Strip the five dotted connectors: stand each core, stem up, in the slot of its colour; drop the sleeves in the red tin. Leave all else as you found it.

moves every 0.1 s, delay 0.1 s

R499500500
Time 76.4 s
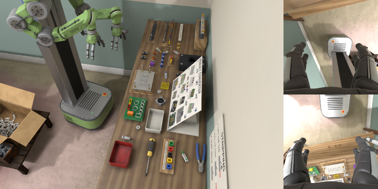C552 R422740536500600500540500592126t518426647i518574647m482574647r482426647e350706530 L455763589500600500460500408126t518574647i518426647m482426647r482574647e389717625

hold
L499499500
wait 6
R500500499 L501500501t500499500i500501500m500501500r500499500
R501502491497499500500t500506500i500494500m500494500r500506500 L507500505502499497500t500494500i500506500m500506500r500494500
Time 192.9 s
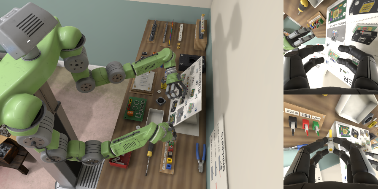C552 R541756388541577549476458587010t519487646i518513646m482513646r482487646e444738349 L554740432526560424573539556033t518525631i518476630m482476631r482523630e464712456

R500498482529526529500 L498499492502500501500
R499498482529525530500 L498498483503500501500
R500499482528523531500 L497498468506500502500
R500500482527522533500 L495498453509501504500
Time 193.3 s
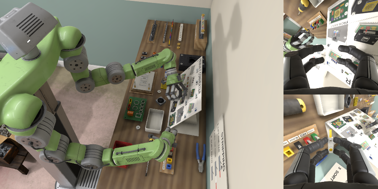C552 R541756381533567566531426560010t519487646i518513646m482513646r482487646e446735342 L554740429526562426572539557033t518525631i518476630m482476631r482523630e464712454

R500498482526521535500 L494497441511501505500
R499499482526519537500 L494497436512500505500
R499500482525517538500 L494497434512500505500
R500500483524516538500e514491485 L493497434512501505500
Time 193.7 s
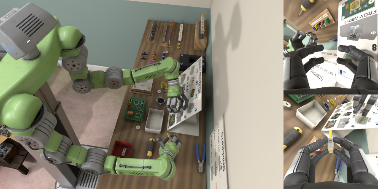C552 R541755375525555579575437520010t519487646i518513646m482513646r482487646e450731336 L552740410521572434570535562033t518525631i518476630m482476631r482523630e464710443

R500503485521514537500 L493500436511501505500
R500507487518510533500 L494505439510500505500
R499512492511506520500 L495517451508500503500
R498515497504503508500 L495527465505500502500
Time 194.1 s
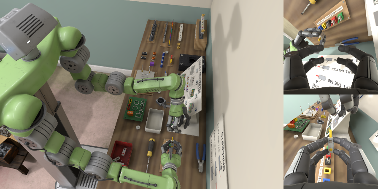C552 R541756368517537591598491485010t519487646i518513646m482513646r482487646e456727331 L550741379514585449568529567033t518525631i518476630m482476631r482523630e468706429

R498511501501501502500 L495527481502500501500
L496519492501500500500
L498510499
hold
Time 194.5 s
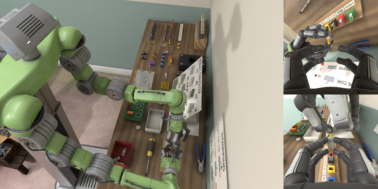C552 R541761367517534593598499483010t519487646i518513646m482513646r482487646e457727330 L549751368511588454567527569033t518525631i518476630m482476631r482523630e469709424

hold
hold
hold
hold
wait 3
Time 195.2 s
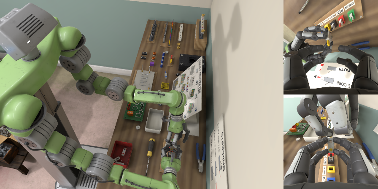C552 R541761367517534592598499482010t519487646i518513646m482513646r482487646e457727330 L549752369512588454567527569033t518525631i518476630m482476631r482523630e469709424

R499499502 L499499502
hold
R499499502 L498500502
hold
L499499501
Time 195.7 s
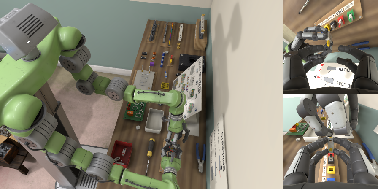C552 R541761368517534592598499482010t519487646i518513646m482513646r482487646e457727330 L549752369512588454567527569033t518525631i518476630m482476631r482523630e469709424

hold
L499504500
L498510499501500500500
L498510500
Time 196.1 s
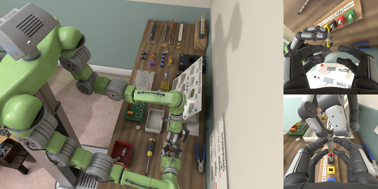C552 R541761368517534592598499482010t519487646i518513646m482513646r482487646e457727330 L549754369512588454567527569033t518525631i518476630m482476631r482523630e469709424

L499506504
L500505506
L500506504
L499508501
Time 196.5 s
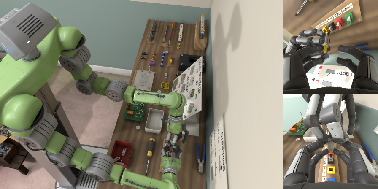C552 R541761368517534592598499482010t519487646i518513646m482513646r482487646e457727330 L549757370512588455567526569033t518525631i518475630m482476631r482523630e469711424

L498510498500500499500
L497509497496498495500i500502500
L497506497491496491500i500502501
L497505497489496490500
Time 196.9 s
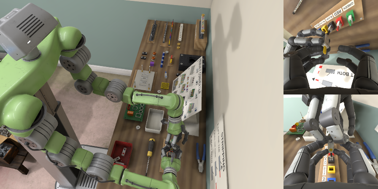C552 R541762368516534592598500483010t519487646i518514646m482513646r482487646e457727330 L549758369517586451568526569033t518524631i518476628m482477630r482523630e467714425

L497505497489497490500i500500504
L497506496491500493500m500500501
L498508495494503495500i500497506
L500510494496504498500i500495507
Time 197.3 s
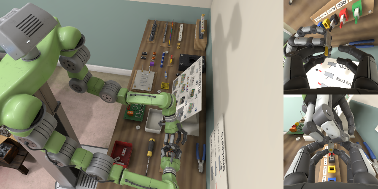C552 R541762368517535592598499482010t519487646i518514646m482513646r482487646e457728330 L549757368527575440569528566028t518524631i518480626m482476631r482523630e459721429

L499511494497504500500i500493508
L498510497497497498500i500492509m500500499
L496509502496489495500i500493508
L495505505495483494500i500495505
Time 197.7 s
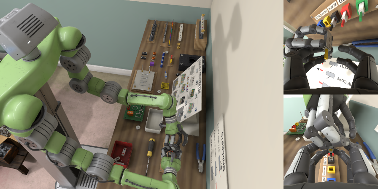C552 R541762368517534593598500483010t519487646i518514646m482513646r482487646e457728330 L549759366528572436570530565033t518524631i518475632m482475630r482523630e459722429

L495504505496481495500
L497499502502494500500i500499500m500503500
L500492500509511506500m500505500
L503489497516525509500i500502497m500505500
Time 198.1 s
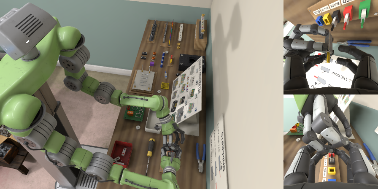C552 R541760368517534593598499483010t519487646i518514646m482513646r482487646e457727330 L548757367538570440561529573037t518525630i518472635m482473631r482523630e451726431

L504488497520532510500t500499500i500492499m500501500r500499500
L502488497522534508500t500493500i500499496m500498500r500496500
L499489496523533505500t500490500i500505497
Re502498499 L491492498518535498500i500509497r500496500e528475478
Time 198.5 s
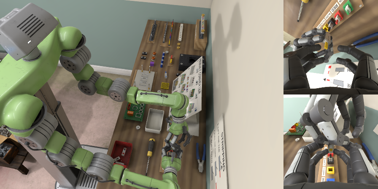C552 R542761368517534592598499482010t519487646i518514646m482513646r482487646e457727330 L549755366503589454586521547036t518521631i518470632m482475631r482522630e472710423

L484494503510538491500t500499500i500509499r500496500e506496488
L481499506504539488500t500501500i500511499r500496500
L483500506500536488500t500501500i500505500r500496501
L488502503499524492500i500505500r500496500
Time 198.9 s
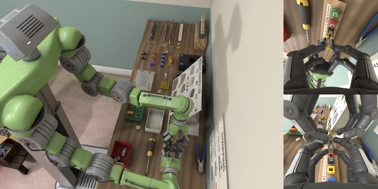C552 R541761368517534592598499482010t519487646i518514646m482513646r482487646e457727330 L543753367494595468600505497020t518517631i518481630m482474631r482517630e477705418

L495501501499510497500t500498500i500505500r500495500
Lt500498500r500495500
Lt500497500i500505500r500495500
Lt500497500i500505500r500495500
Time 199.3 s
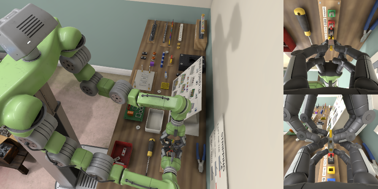C552 R542761368517534592598499482010t519487646i518514646m482513646r482487646e457727330 L541754368494594468598500482013t518515631i518487630m482474631r482512630e475708418

Lt500497500i500505500r500495500
Lt500497500i500505500r500495500
Lt500497500i500505500r500496500
Lt500497500i500500499r500497500
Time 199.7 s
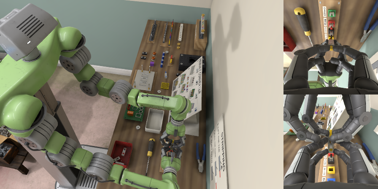C552 R541761368517534592598499482010t519487646i518514646m482513646r482487646e457727330 L541754368494594468598500482005t518511631i518491631m482474631r482506631e475708418

Lt500500499i500503498m500503499r500498499
Lt500495495i500512492m500512495r500490493
Lt500490492i500520487m500520490r500483487
Lt500487491i500522484m500521489r500482485
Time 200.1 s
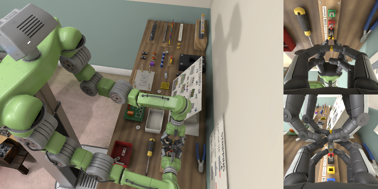C552 R542761368517534592598499482010t519487646i518514646m482513646r482487646e457727330 L541754368494594468598500482002t518510630i518493630m482480628r482500627e475708418

Li500521485m500513493r500489491
Lt500486491i500523484m500514495r500487491
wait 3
R499502501 L500502500
R499505500499500500500 L500506500
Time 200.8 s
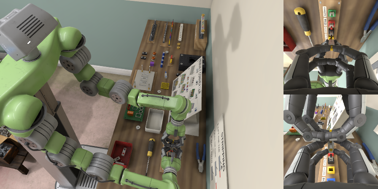C552 R542761368517534592598499482010t519487646i518514646m482513646r482487646e457727330 L541754368494594468598500482001t518510630i518493631m482486627r482497627e475708418

R499507500 L500508500
R500508501 L500508500499500499500
R499507501 L500507501
R498507501 L500506501
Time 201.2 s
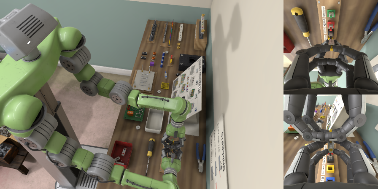C552 R542764367517535592598499482010t519487646i518514646m482513646r482487646e458727330 L542757367494594467598500482001t518510630i518493631m482486627r482497627e475710418

R498506500
R498506499 L499499501
R498506498 L499497502
R497508498 L500496502
